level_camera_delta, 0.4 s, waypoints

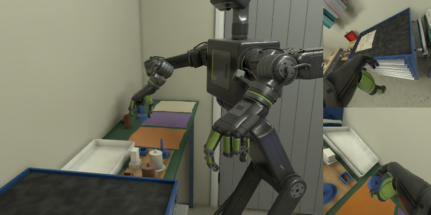R -95 386 1219, 1 100 0, -100 1 -7, 41, tips 15 17 124, 24 73 125, 7 73 125, -10 43 56, -22 42 51. L 141 296 592, -1 100 0, 91 1 42, 64, tips 15 -7 125, 24 -86 125, 6 -86 125, -10 -40 66, -22 -39 60. Base. Camera 532, -1 28 96, 100 2 0

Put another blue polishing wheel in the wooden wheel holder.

R582529390499479500486t501513498i499493499m500492498r500500500l501499501 L500500500500500500501t500500500i500500500m500500500r500500500l500500500 B500500500
